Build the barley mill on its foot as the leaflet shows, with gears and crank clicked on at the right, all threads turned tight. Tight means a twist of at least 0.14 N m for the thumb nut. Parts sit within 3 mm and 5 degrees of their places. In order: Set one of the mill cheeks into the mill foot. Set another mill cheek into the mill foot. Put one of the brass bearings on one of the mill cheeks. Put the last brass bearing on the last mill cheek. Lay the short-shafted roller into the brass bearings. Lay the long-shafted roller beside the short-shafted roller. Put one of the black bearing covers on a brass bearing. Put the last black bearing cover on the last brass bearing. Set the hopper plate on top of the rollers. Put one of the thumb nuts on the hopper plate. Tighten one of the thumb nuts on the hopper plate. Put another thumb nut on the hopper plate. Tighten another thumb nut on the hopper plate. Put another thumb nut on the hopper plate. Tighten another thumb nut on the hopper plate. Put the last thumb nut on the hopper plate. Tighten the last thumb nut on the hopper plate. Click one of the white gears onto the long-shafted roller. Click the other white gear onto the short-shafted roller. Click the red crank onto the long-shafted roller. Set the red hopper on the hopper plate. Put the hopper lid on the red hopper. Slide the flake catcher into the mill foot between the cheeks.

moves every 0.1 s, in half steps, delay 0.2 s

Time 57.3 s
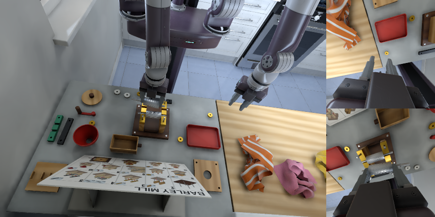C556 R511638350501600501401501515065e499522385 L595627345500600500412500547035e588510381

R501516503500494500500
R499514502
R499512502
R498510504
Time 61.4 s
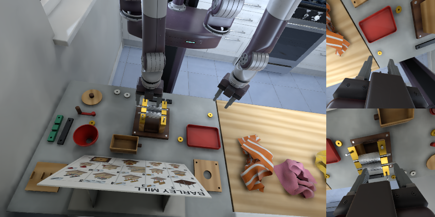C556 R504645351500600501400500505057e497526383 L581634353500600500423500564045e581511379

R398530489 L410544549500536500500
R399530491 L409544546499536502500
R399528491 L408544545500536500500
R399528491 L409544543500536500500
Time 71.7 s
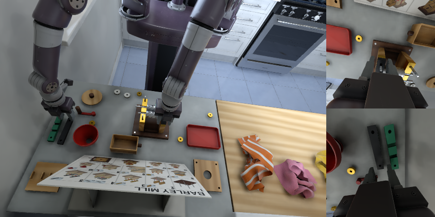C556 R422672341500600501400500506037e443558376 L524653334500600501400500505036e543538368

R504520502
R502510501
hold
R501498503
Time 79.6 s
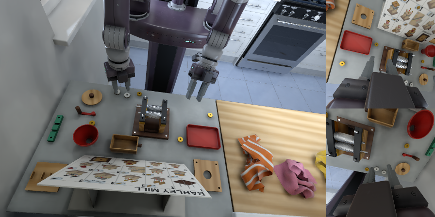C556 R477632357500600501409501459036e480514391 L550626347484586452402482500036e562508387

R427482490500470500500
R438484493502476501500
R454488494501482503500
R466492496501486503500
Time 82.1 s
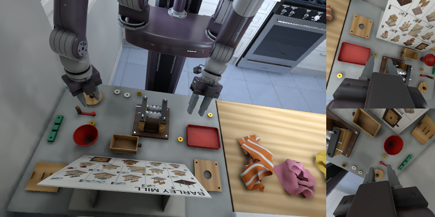C556 R455627336500600501426501433036e468514376 L550626330484587452402482500036e563508371

hold
R500502500 L501502498
R496522503500504500500 L508514484504500497500
R492546507500510500508 L514530469510500494521
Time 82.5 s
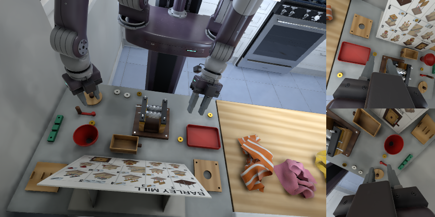C556 R455627337500600501426501433036e468513376 L550626331484586452402482500036e563508371

R486574511500518500500 L521548450516500490500
R480594512500524500500 L526562435519500489500
R478606512499524502500 L530568428522500488500
R478608512499522502500 L533572427522502488500
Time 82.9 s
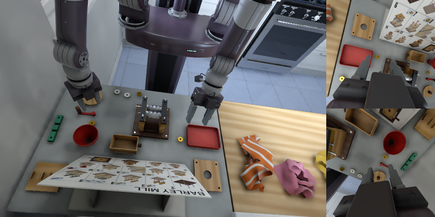C556 R453639338500600501420501440044e465519372 L553634323489591460401487499057e563513364

R478598507497518501500 L530570428523504489500
R479588505497512501500 L531570426524504492500
R484566501499506502500 L531570426523506494500
R488542496499504502500 L531568426523506494500
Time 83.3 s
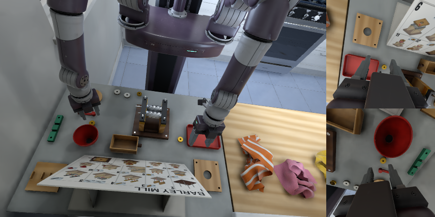C556 R448661340500600501412501452044e458536364 L559649307496597476400496499057e566527351

R495518497 L527562433521506495500
L523552442518506496500
R501498503 L517540457513506497500
L513530471510504498500
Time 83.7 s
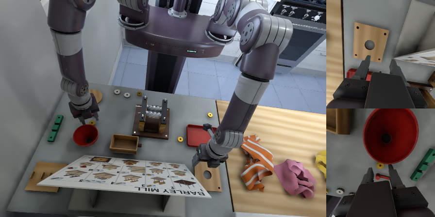C556 R446669339500600501411501454044e455545361 L565663292499600493400499503057e569548340

L506514483
hold
L500498500
hold
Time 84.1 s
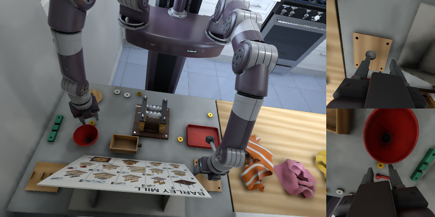C556 R446669339500600501411500454044e455545361 L567668286500600500400500505057e571563337

hold
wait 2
L501512503
L500528504
L500534504
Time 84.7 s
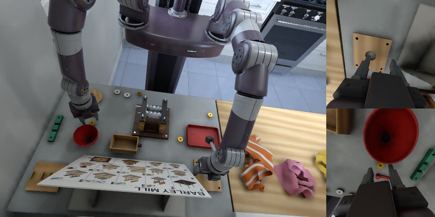C556 R446669339500600501411500454044e455545361 L567668286500600499400500505057e571563337

L500534504
L501528503
L501520503
hold
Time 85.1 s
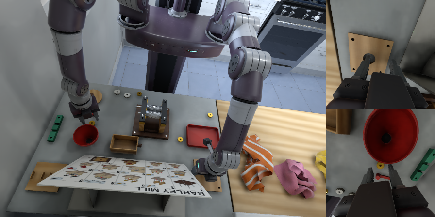C556 R446669339500600501411500454044e455545361 L567675287500600500400500505057e571569337

hold
L502498501500500500460
L501498503500500500460
L501498503500500500460
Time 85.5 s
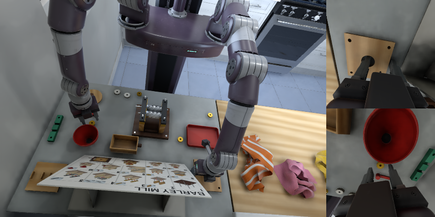C556 R446669339500600501411500454044e455545361 L567678287500600499400500505057e571572337

L499498502500500500460
L500498500500500500460
hold
hold
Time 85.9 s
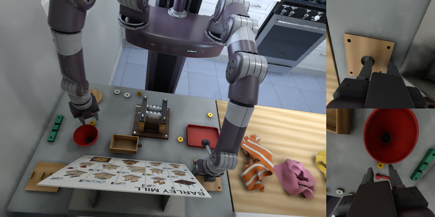C556 R446669339500600501411500454044e455545361 L567678287500600500400500505043e571572337

hold
hold
hold
hold
hold
hold
hold
hold
hold
hold
hold
L501498503
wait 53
L500476504
L498454513
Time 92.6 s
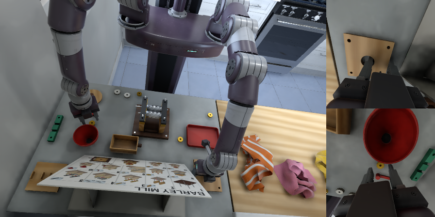C556 R446669339500600501411500454044e455545361 L567678287500600500400500505043e571573337

L488438537
L475436566
L467434582
L466438586
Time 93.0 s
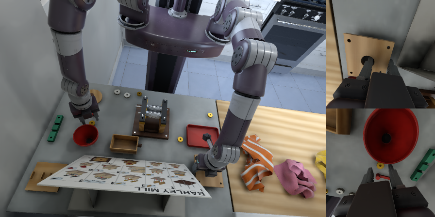C556 R446669339500600501411500454044e455545361 L565669292500600499400500505043e570562338

L460442583
L452442577
L442440569
L436438564
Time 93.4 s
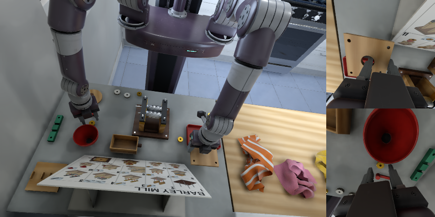C556 R446669339500600501411500454044e455545361 L557657308500600499400500505043e564542344

L427438555
L422440548
L418446546
L417454548
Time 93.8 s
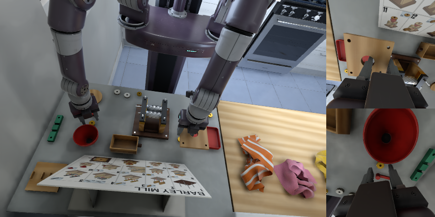C556 R446669339500600501411500454044e455545361 L543644321500600499400500505043e556528353

L414464555
L414474559
L416490565
L420502565
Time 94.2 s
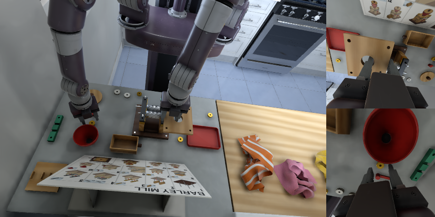C556 R446669339500600501411500454044e455546361 L525636331500600499400501505043e546521363

L431512561499500502500
L442516553
L463520537
L482522518
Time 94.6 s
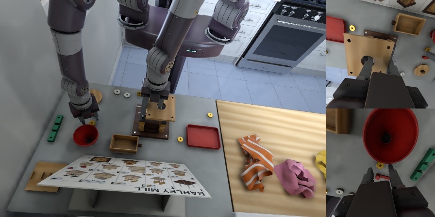C556 R446669339500600501411500454044e455546361 L509637343500600499400500505043e535520371

L495514506
L501504503
hold
hold
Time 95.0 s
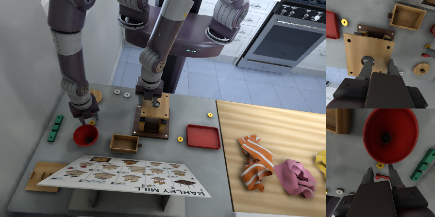C556 R446669339500600501411500454044e455546361 L505641347500600499400500505043e531524372

hold
R502498501
hold
L502498501
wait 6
L501508503500502500500
L500520504
L500526504
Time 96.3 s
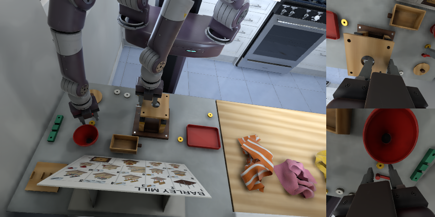C556 R446669339500600501411500454044e455546360 L505641347500600499400500505043e531524372

L501526503
L502524501
L504520502
L502510501
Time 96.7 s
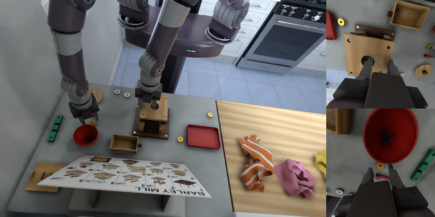C556 R446669339500600501411500454044e455546360 L505646347500600499400500506043e529527371

hold
hold
hold
L503498504500500500512
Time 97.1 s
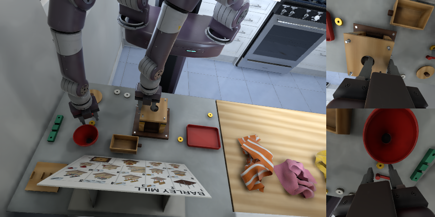C556 R446669339500600501411500454044e455546360 L505649347500600499400500506043e528530370

hold
hold
L502498501
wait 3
R501512503
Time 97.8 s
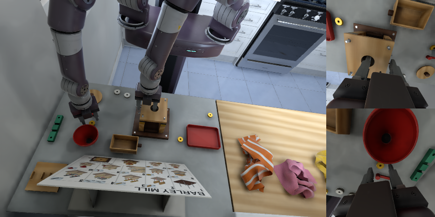C556 R446669339500600501411500454044e455546360 L505649347500600499400500506055e528530370

R503528504
R503536504
R503532504498500499500
R503526504
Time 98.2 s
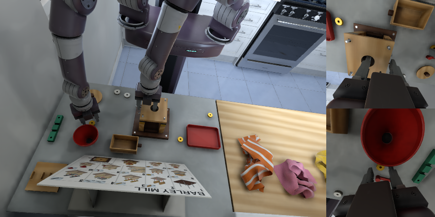C556 R446673339500600501411500454044e455548360 L505649347500600499400500506055e528530370

R504520502500500500500
R502510501
hold
hold
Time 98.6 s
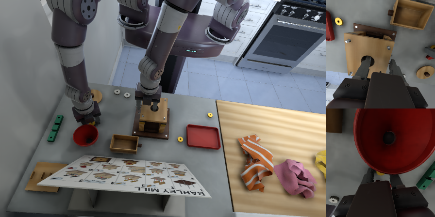C556 R446679340500600501411501454044e454554359 L505649347500600499400500506055e528530370

R502496501500500500460
R502498501500500500460
R502498501500500500474
hold
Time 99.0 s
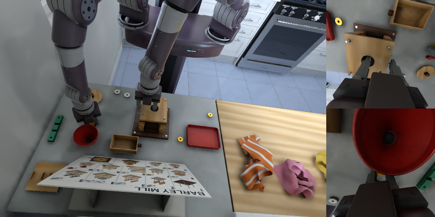C556 R446678340500600501411501454025e454554358 L505649347500600499400500506055e528530370

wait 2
R504478502500498500500 L506478501498498504500
R508458502500492500500 L518458500495496506500
R527446500500482500500 L547450497487492512500
R549446500500472500500 L576454496483486516500
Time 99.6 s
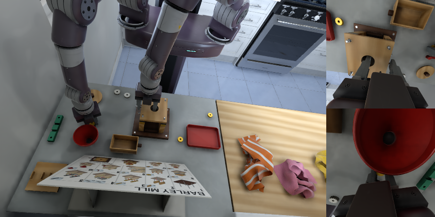C556 R446677340501600501411501454025e454553359 L505648347499600499400499506055e529528370

R559452499500468500500 L588460495480482517500
R560458497500468500500 L586464494480480517500
R563460496500468500500 L586466494479480514500
R567460496500466500500 L589466492478478513500
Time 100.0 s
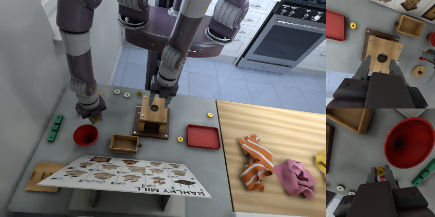C556 R454667339500600501421501439025e461543360 L518638346489599487401489497055e540517373

R571458498501464498500 L594466492477474511500
R571456498501464498500 L591468492477474511500
R571456498501466498500 L580472493478476507500
R569456497500464500500 L565476495481478506500
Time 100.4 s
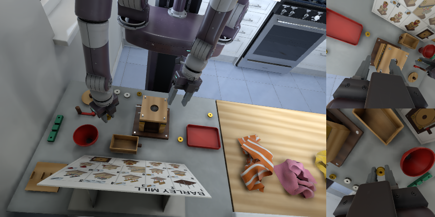C556 R468658338499600501438500421025e472535361 L536631345482594470404477484055e553509375

R569458497501464498500 L551482497485482503500
R569458497501464498500 L538486497490488502500
R570456495499466497500 L523490498493492501500
R569458497501466498500
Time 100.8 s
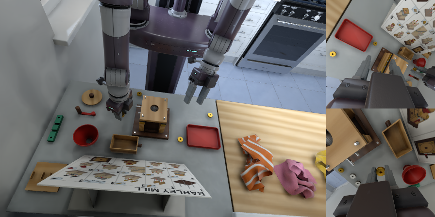C556 R482650338499600501461501408025e482528364 L550626343483588455409469473055e562507376

R564464499500468500500
R557472498500472500500
R541490498501480498500
R521506499501488498500
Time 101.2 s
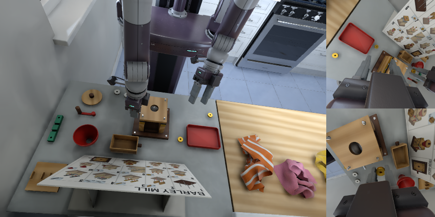C556 R496641337499600501485501401025e491522368 L553625343484586452410467471055e564506376

R509510500
R502506501498498499500
R499500502 L501498503
hold
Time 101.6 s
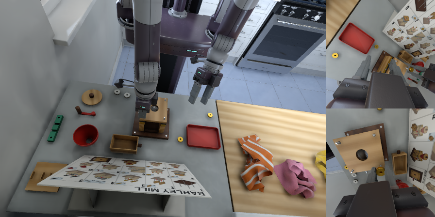C556 R502641337499600501495501400025e495522368 L553625343484586452410468471055e564506376

hold
hold
hold
R502508501
R501518503
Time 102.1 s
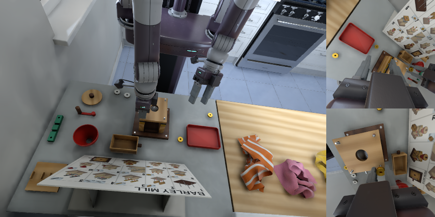C556 R502642337500600501495501400025e495522368 L553625343484586452410468471055e564506376

R501522503
R499518502
R499510502
hold
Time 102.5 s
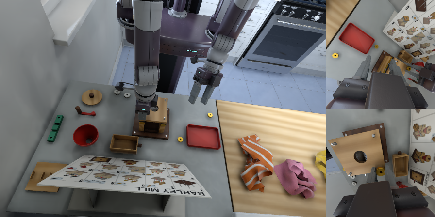C556 R502645337500600501495501400025e495525366 L553625343484586452410468471055e564506376

hold
hold
R499502502500542500500
R499502502500584500500
R500502500500604500500
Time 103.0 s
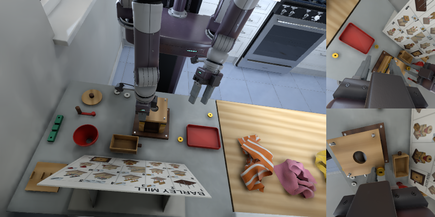C556 R502646337500600501495501400025e495526366 L553625343484586452410468471055e564506376

R502502501500606500500
R502502501500604500500
R502502501500606500500
R502502501500606500500
